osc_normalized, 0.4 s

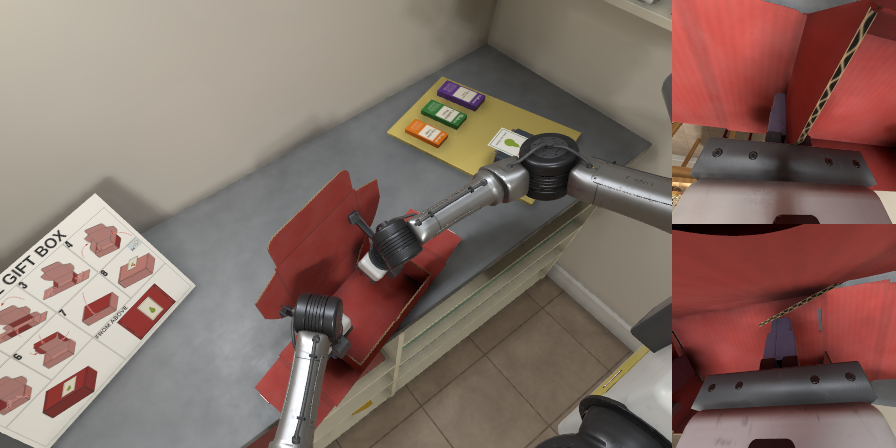R 519 155 48, 35 10 -93, 26 -97 -1, 0. L 427 327 23, -4 -1 -100, 27 -96 0, 3. Base. Camera 170 409 880, 49 -26 -83, -57 -82 -8

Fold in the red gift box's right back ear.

[-0.002, 0.000, -0.002, 0.000, 0.000, 0.000, 1.00, 0.000, 0.000, 0.000, 0.000, 0.000, 0.000, 1.00, 0.000, 0.000, 0.000]
